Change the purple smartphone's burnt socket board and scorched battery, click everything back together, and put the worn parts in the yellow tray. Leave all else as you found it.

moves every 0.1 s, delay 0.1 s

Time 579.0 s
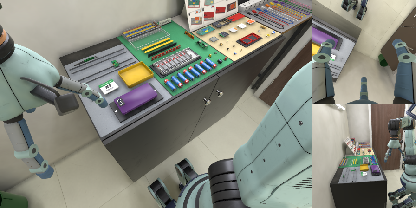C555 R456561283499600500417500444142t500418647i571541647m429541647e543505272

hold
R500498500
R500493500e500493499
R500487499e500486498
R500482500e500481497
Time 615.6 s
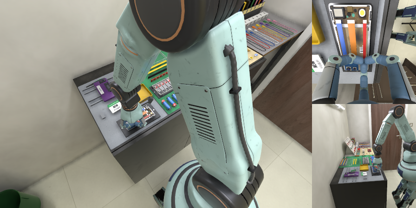C555 R476653331499600501508501400001t500491633i508505633m493504633e509516299

R500502500t500501499i498499499m503499498
Rt500503497i494497496m506496495
Rt500505496i491494494m509494493
Rt500506495i490494493m510494492
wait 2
Rt500503498i495497497m505497496
Rt500501500i499500500m501500500
Rt500498500i502501500m498501500
Rt500495500i504502500m496502500
Rt500493500i506503500m494503500
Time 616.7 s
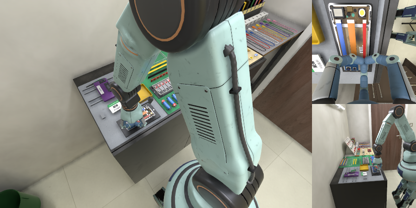C555 R476654331499600501508501400005t500490632i510505632m491505632e509516299

Rt500493501i506504501m494503500
Rt500495501i505504501m495503500
Rt500496502i504503502
R500500501t500496502
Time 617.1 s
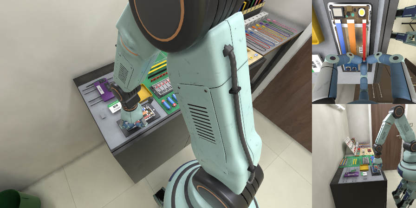C555 R476654331499600501508501400015t500486631i515509632m486507632e509516299

R500499501t500499501i499499500m501500500
Rt500503499i494496496m506497497
R500501500t500506498i491494494m509495495
Rt500506497i492495495m508495495
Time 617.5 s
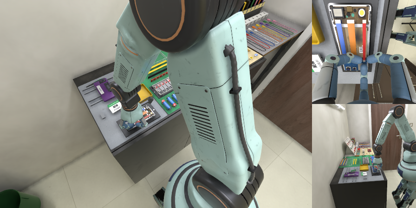C555 R476654331499600501508501400007t500488631i511506630m491505630e509516299

Rt500497502i502501503m497502503
Rt500496502i500500504m500500504
Ri499500504
Rt500498502
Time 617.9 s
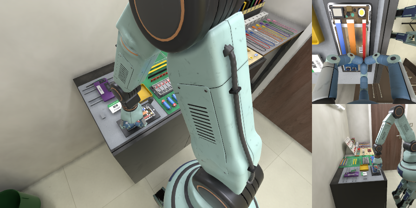C555 R476653331499600501508501400006t500487632i509504631m492505632e509516299

Ri497499501m504498500
Ri496499501m504498500
Ri496499501m500501500
Rt500501500i499500500m502499498
Rt500504498i497499497m506497495
Rt500507496i493497494m510495493
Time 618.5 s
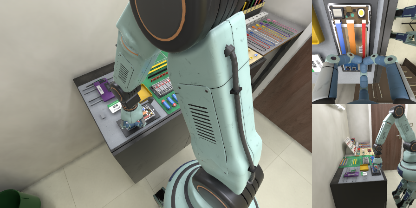C555 R476653331499600501508501400002t500488632i506503631m493504633e509516299

Rt500506496i492496494m511494492
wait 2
Rt500503499i496498498m505497497
Rt500500501i499500500m501500500
Rt500498500i502501500m498501500
Rt500496500i504502500m497502500
Rt500497500m497502500
Rt500498500
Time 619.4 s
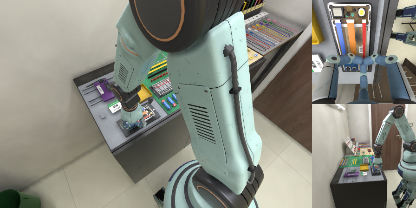C555 R476654331499600501508501400005t500487631i508503631m491504632e509516299

hold
Rm498501500
R500500501t500499501i501501501
R499499501m499501501
hold
R499501501
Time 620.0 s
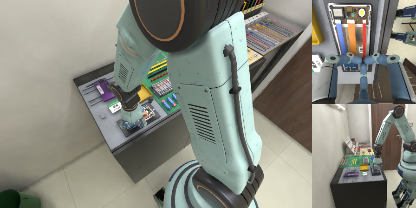C555 R476653331499600501508501400008t500486632i510505631m489506633e509516299

Rt500498501m501500500
hold
Rt500504501i497499501m505498500
hold
Rt500504501m504498500
Rt500504500i497498501m504497499
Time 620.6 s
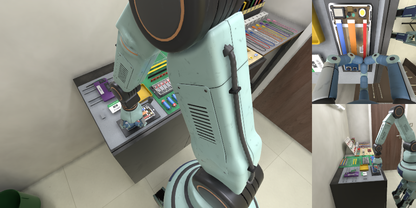C555 R476653331499600501508501400002t500490632i508504631m493504633e509516299

Rt500504500i497498501m501499499
Rt500505500i496498501
Rt500501499i498500499m503498498
Rt500504497i495497497m508496495
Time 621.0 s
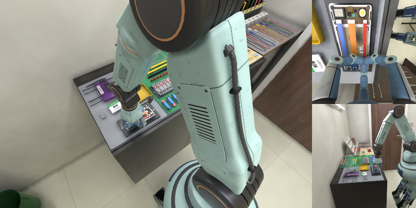C555 R476653331499600501508501400000t500493633i506504632m493504634e509516299

Rt500505496i494496496m509495494
Ri493496496m509495494
Rt500506496i493496495m510494493
Ri492496495
Rt500507495i491495494m511493492
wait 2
Rt500504497i495498497m506497496
Rt500500499i499500500m501500500
Rt500498500i502501500m498501500
Rt500495500i504502500m496502500
R501502500t500493500i508504501m493504500
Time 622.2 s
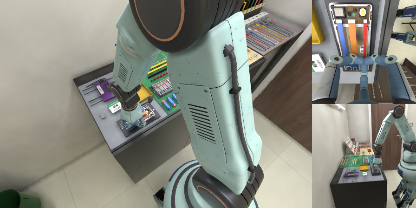C555 R476653331499600501508501400001t500491633i507504631m493504633e509516299

R501502500t500493500i508505501m493504500
Rt500494501i508505502m494504500
Rt500495501i507504502m495503500
Rt500495502i503502502
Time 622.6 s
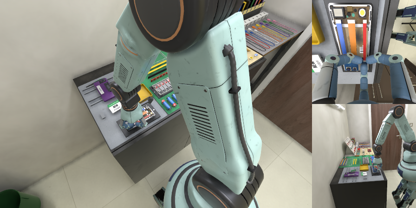C555 R476654331499600501508501400014t500486631i514508631m487508632e509517299

Ri501501502
Rt500495503i497499500
Rm499500501
Rt500495504m500500501
Ri499499500m500500502
Rm501499502
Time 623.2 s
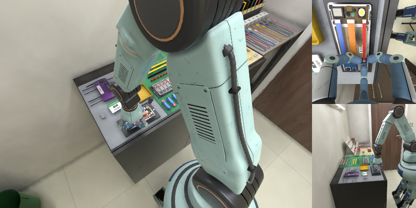C555 R476654331499600501508501400016t500485631i514508633m485509632e509516299

Rt500494504
Rt500494504
R499500502t500494504
R499496502m500500501
R500492502t500494504
R500490501t500497502m501500499
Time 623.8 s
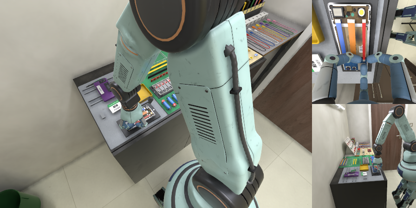C555 R476652331499600501508501400018t500481635i514508633m486508634e510516298

R500493499t500503498
R500497499t500505497
hold
hold
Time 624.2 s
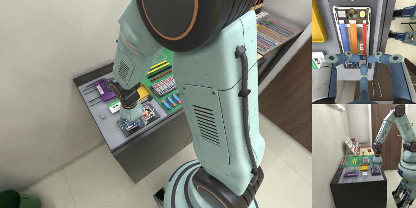C555 R476650331499600501508501400016t500484633i514508633m487508633e511515297

Rt500502499i498499499m502499499
Rt500504498i495497497m505497497
Rt500501499i498499499m502499499
Rt500500501i501500501m499500501
Rt500499501
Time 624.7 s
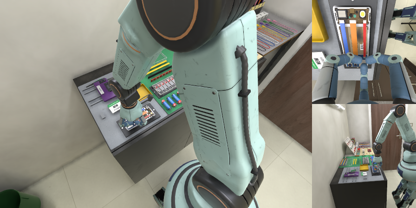C555 R476650331499600501508501400012t500486633i512507633m488507632e511515297

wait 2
R501508500
R501514499
R500511499
hold
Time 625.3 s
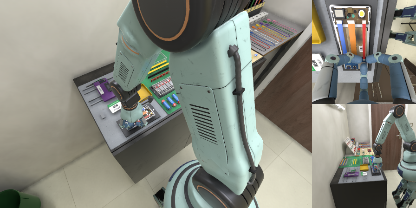C555 R476653331499600501508501400012t500486632i512507632m488507633e509516299

Rt500499501
hold
Rt500504501i496498501m505498500
hold
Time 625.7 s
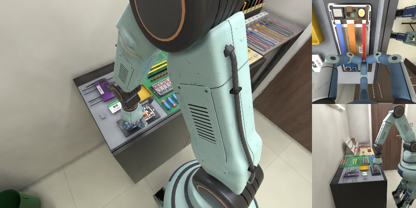C555 R476653331499600501508501400011t500487632i512506632m488507633e509516299

Rt500504501i496498501m505497500
Rt500504501i496498501m505497500
Rt500504500i496498500
Rt500501500i499500500m502499499
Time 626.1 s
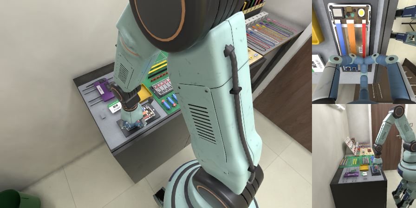C555 R476653331499600501508501400001t500491633i508504633m493504634e509516299

Rt500503497i495498496m505497495
Rt500504496i494497495m506496494
Rt500505497i493496495m508495494
Rt500506497i492496495
Rt500506496i491495494m509495493
hold
Rt500507496i490494493m510494492
R500500500t500508495i489494492m511493491
R500496500
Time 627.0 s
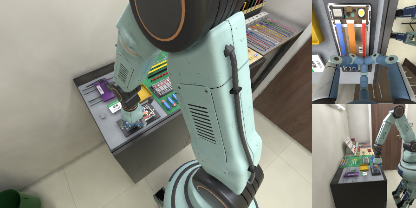C555 R476653331499600501508501400001t500491633i508504633m493504633e509516299

R500492500t500509494i488493491m513493490
R500490500
R500493500
hold
